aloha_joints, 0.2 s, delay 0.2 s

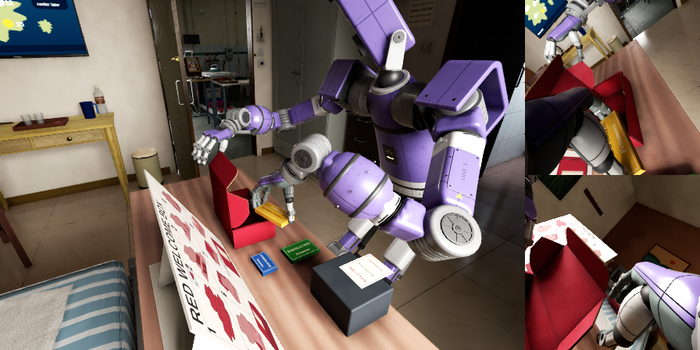R joints 61 58 -25 108 75 -35 -17, 599 -211 936, 51 27 -82, 61 56 56, 53, tips 15 13 124, 21 81 125, 4 81 125, -13 82 122. L joints 77 31 -44 113 64 -80 -16, 486 27 865, 9 1 -100, -30 95 -2, 96, tips 15 13 123, 21 -100 126, 4 -99 125, -12 -98 122. Torso joints 350. Base. Camera 762 561 1254, -37 -82 -43, -91 42 -2
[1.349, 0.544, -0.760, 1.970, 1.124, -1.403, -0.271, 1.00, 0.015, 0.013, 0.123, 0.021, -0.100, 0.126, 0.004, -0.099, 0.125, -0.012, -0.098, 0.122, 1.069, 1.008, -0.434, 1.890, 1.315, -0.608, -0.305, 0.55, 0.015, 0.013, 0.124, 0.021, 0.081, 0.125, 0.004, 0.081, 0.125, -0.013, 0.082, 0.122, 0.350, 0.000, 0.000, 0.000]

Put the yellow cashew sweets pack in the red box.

[1.478, 0.329, -0.864, 1.719, 1.201, -1.430, -0.500, 0.86, 0.015, 0.000, 0.126, 0.021, -0.094, 0.127, 0.005, -0.095, 0.125, -0.012, -0.097, 0.122, 1.069, 1.009, -0.434, 1.889, 1.317, -0.607, -0.307, 0.56, 0.015, 0.013, 0.124, 0.021, 0.081, 0.125, 0.004, 0.081, 0.125, -0.013, 0.082, 0.122, 0.350, 0.000, 0.000, 0.000]
